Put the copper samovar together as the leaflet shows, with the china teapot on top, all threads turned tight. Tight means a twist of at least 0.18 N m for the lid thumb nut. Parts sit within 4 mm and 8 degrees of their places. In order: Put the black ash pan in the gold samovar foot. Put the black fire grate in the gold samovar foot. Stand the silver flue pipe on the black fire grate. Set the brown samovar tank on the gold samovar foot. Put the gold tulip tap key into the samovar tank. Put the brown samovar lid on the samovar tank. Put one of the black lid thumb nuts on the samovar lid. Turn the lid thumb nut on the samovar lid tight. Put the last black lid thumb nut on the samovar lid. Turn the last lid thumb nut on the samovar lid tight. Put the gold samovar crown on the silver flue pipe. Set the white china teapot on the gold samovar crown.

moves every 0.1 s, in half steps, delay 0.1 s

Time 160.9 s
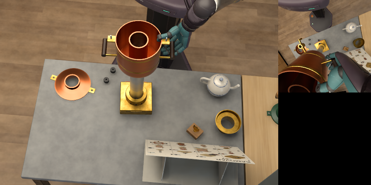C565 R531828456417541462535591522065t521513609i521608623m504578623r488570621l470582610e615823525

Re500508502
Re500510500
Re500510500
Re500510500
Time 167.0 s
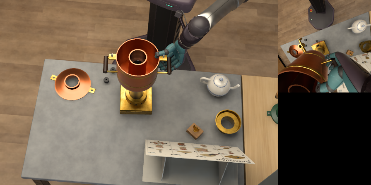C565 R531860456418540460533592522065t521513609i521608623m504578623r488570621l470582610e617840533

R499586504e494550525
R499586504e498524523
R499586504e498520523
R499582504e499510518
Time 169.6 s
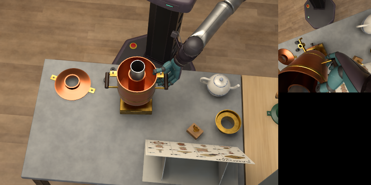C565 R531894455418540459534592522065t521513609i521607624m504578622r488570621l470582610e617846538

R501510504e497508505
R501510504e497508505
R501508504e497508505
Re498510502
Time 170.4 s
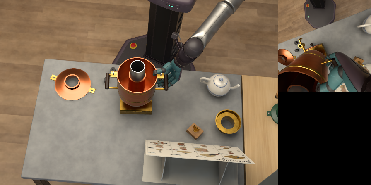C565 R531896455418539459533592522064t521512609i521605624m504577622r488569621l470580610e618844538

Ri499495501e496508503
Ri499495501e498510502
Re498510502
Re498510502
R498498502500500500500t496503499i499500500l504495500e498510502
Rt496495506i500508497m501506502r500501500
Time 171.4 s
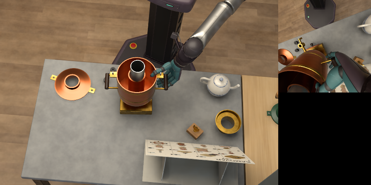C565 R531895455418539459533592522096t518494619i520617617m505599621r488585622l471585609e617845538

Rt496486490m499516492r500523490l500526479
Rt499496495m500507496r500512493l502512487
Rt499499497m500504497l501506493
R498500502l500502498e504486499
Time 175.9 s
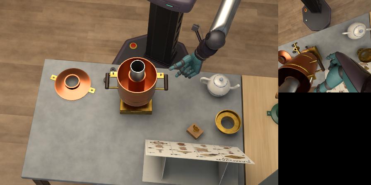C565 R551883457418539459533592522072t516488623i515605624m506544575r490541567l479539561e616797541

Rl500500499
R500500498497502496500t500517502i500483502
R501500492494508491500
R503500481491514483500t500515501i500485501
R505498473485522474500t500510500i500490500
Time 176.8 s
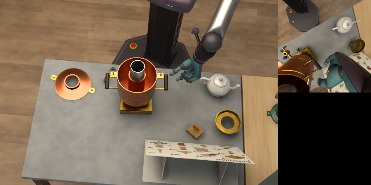C565 R552884452420550468551586506030t515516625i515577626m506544574r490541566l478539560e613793535

R507500458479534461500t500500499i500495499
R507498458481536461500t501512497i502484496m500500498r500500498l501500498
R507498458481536463500t500504499i500495499m500500499r501500500l501500500
R507498460481536463500t501513498i501489498m500500498r500500498l500500498
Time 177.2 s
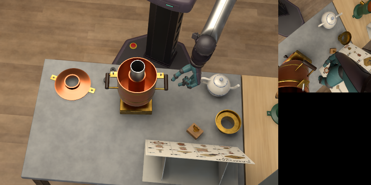C565 R554884446426563476567574487014t516525623i516564624m506544573r490540565l479539559e608788528

R507498460482538465500t499496501i498508502m500500501r500500501l500500501
R508500462482538465500
R508500462482540465500
R508504464484540464500i500503500
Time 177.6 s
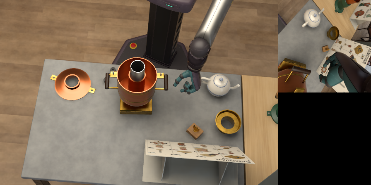C565 R556885440435574484574558467017t515524624i515569625m506544574r490540566l479539559e603785522

R508504464484540464500
R508508466484540466500
R511510468484540466500
R511512470484542466500
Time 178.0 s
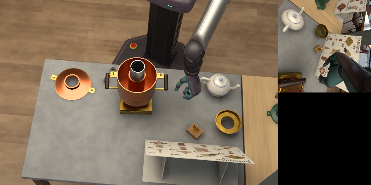C565 R558886434447584490574541447020t515523624i515571625m506544574r490540566l479539560e599783517

R511514472486542466500
R511514472486542466500
R512516474486542466500
R512516474486542468500
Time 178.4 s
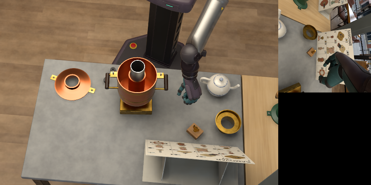C565 R560889429460592494566524429020t515523624i515571625m506544574r490540566l479539560e595782513

R512518474488544468500
R512518474488544468500
R514518473488544468500
R514518475488544468500
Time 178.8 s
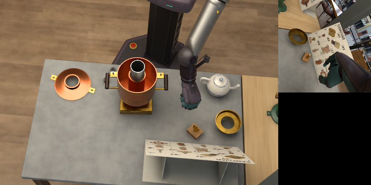C565 R563892425475597496551509414020t515523624i515571625m506544574r490540566l479539560e593783509

R514518475490544467500
R512518476490544467500
R510518476490544467500e503524485
R510518478491544469500e508528488
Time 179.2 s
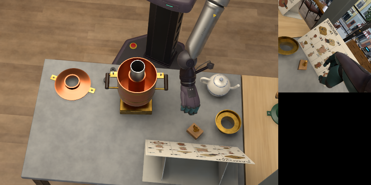C565 R566896420493600494527496404020t515523624i515571625m506544574r490540566l479539560e591786505

R513520479491544469500
R513520483491544469500
R514522485492544469500
R512522490492546469500
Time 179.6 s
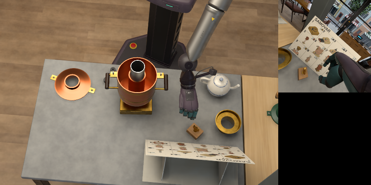C565 R568898417506599490506490401020t515523624i515571625m506544574r490540566l479539560e592789504

R511524494492546469500
R512526498492546469500
R511526502492544469500
R511526504494544468500e528538509
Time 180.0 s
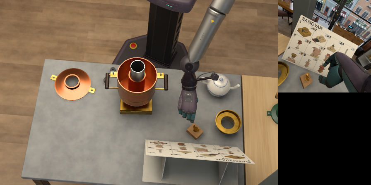C565 R571902415519597484480488403020t515523624i515571625m506544574r490540566l479539560e594793504

R510528508494546468500e531538513
R512530510494546468500
R512532512494546468500
R513534514494546468500
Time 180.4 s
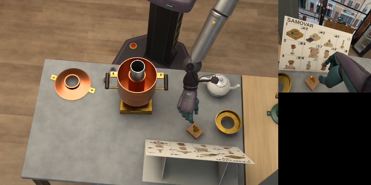C565 R573906416530592475456491411020t515523624i515571625m506544574r490540566l479539560e598798506

R513540514495544470500
R514546512495542472500
R514552508496534478500
R513552502497522484500
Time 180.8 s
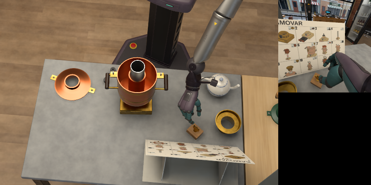C565 R576913417538586466436497423020t515523624i515571625m506544574r490540566l479539560e602804508

R508544499
R504528499
hold
R500504502
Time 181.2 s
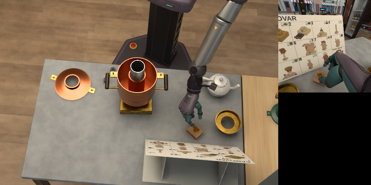C565 R577919416539584462431500428020t515523624i515571625m506544574r490540566l479539560e604812508

hold
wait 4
R501496504
hold
hold
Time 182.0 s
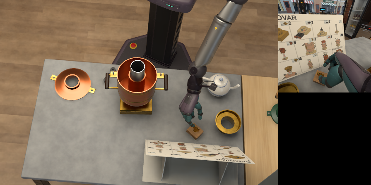C565 R577919417539584462431500428020t515523624i515571625m506544574r490540566l479539560e605812508

hold
R498498502
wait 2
R500516498
R501534494
R501550492e506562497
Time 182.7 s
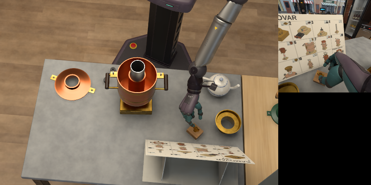C565 R577920416539584462431500428020t515523624i515571625m506544574r490540566l479539560e605812508

R503556491e506566499
R503552491
R503546493498500502500
R503538495
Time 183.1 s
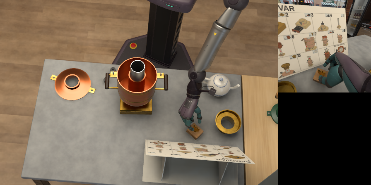C565 R578928415539584462431500428020t515523624i515571625m506544574r490540566l479539560e605821507

R504530497
R504520499500500500500
hold
hold
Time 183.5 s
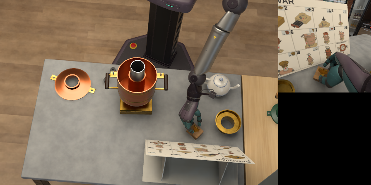C565 R579933414539584462431499428020t515523624i515571625m506544574r490540566l479539560e606828508

R498500502
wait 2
Rt500505500i500496500
hold
Rt500505500i500496500
Rt500504500i500496500
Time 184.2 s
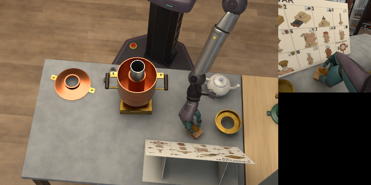C565 R579934414539584462431500428015t515526624i515568625m506544574r490540566l479539560e605828508

Rt500503500i500496500
Rt500503500i500496500
Rt500503500i500496500
Rt500503500i500496500
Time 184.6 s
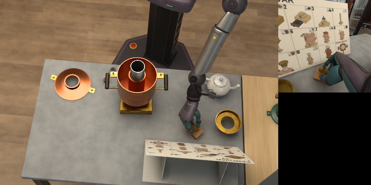C565 R579934414539584462431500428009t515530624i515564625m506544574r490540566l479539560e605828508

Rt500503500i500496500
Rt500504500i500495500
Ri501495500
Rt500504500i501495500
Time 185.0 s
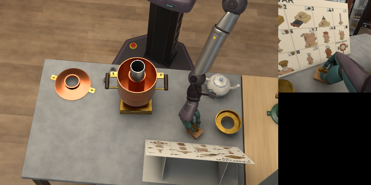C565 R579934414539584462431500428003t515534624i516559625m506544574r490540566l479539560e605828508

Rt500504500i501495500
Rt500504500i500495500
Rt500501499i500498499
Rt500505498i501494497m500500499r500500499l500500499
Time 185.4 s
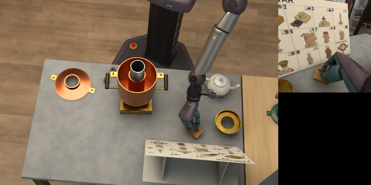C565 R579934414539584462431500428000t515537625i516555626m506544574r490540566l479539560e605828508

Rt501510496i502489495m500500497r500500497l501500497
hold
Rt502512496i502490496m500500497r500500497l501501497
Rm500500497r500500497l501500497
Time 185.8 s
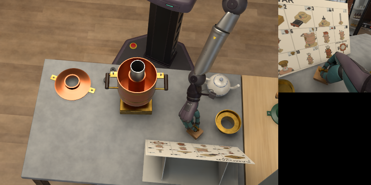C565 R579934414539584462431500428000t515537624i516553625m506544572r490540564l479539557e605828508

Rm500500497l500500498
Rt501510497m500500497r500500497l500500498
hold
Rm500500497r500501497l500501498
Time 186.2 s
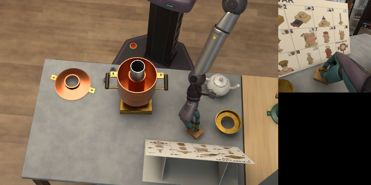C565 R579934414539584462431500428000t515538624i517554625m506544568r490540560l479539554e605828508

hold
R498486502
R498464502t502510497m500501497r500501498l500501498
R497438509500496500500
R496420521500490500500
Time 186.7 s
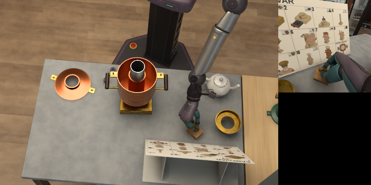C565 R579932414539584462431500428000t515538624i517554625m507544565r490541557l478541552e605827508

R490408538500480500500i501489496r499501499l500501500e490400502
R485398555500472500500
R482390570500464500500
R480384583500458500500e469378509
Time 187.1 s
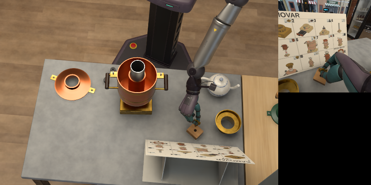C565 R578920418541584465436499423000t515538624i516554626m507545563r490542556l478542551e604813508

R479382589500454498500
R478382593500452498500
R476384596500452498500e453384520
R473386598500452498500e450388525
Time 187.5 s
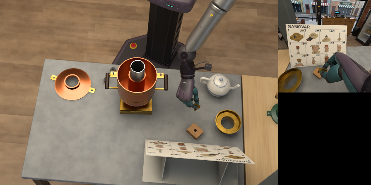C565 R575902430548584475455499411000t515538624i516554626m507545563r490542556l478542551e599794509

R463394604500456500500
R450408608500460500500
R435428613500468500500e446430507
R420448614500476498500e447456489
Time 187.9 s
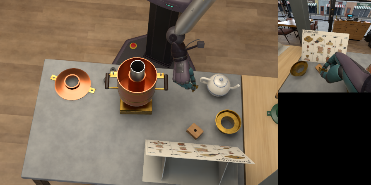C565 R570886446552584486477498403000t515538624i516554626m507545563r490542556l478542551e592777513

R408468614500482498500e450478470
R400482613e447498451
R394492612500492498500e439514432
R392498610502494500500e427528417
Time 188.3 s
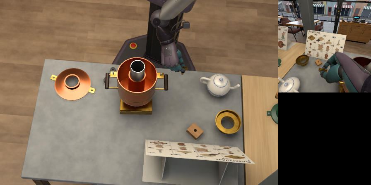C565 R557880463553584492488498401000t515538624i516554626m507545563r490542556l478542551e584772511

R386504603e411546400
R380512592500496500500e388562386
R373520575e370576383
R369530553500498498500e357586391
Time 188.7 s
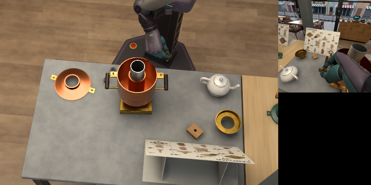C565 R538880480553584493490498400000t515538624i516554626m507545563r490542556l478542551e567780492

R370538533e356588410
R375546516e364586429
R392550507
R415552501
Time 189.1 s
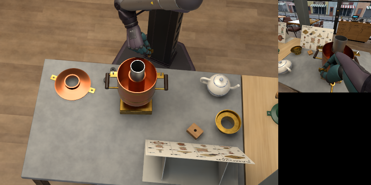C565 R521885484554584493491498400000t515538624i516554626m507545563r490542556l478542551e551790481

R443552502
R468550502
R486540502
hold
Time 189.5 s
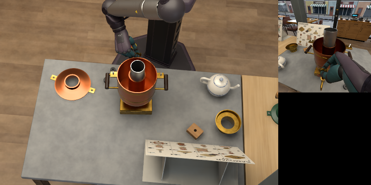C565 R510893484555584494491498400000t515538624i516554626m507545563r490542556l478542551e538799476

R498512502
hold
hold
hold
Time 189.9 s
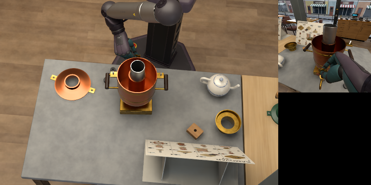C565 R510896484554584494491498400000t515538624i516554626m507545563r490542556l478542551e537802475

hold
R498498502498500502500
R500498502493502505500
R500502502489502506500
R502506502485504507500
R503510504e478502500
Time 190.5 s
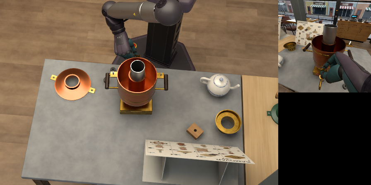C565 R510897483553585491491496401000t515538624i516554626m507545563r490542556l478542551e536802475

R501514504492502503500e476500500
R501514504e474498503
R498516502e476500502
R500514502
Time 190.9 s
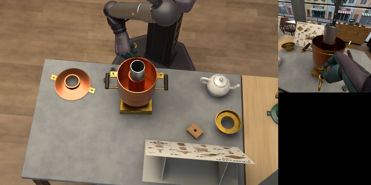C565 R510899483551585487490491401000t515538624i516554626m507545563r490542556l478542551e533802475

R498498502e504502499
hold
hold
hold
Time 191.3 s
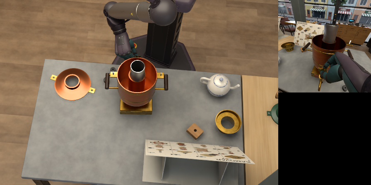C565 R510899483551585486490490401000t516538624i516554625m507545563r490542556l478542551e532802475

hold
hold
R500492502
R500488502
R500488502
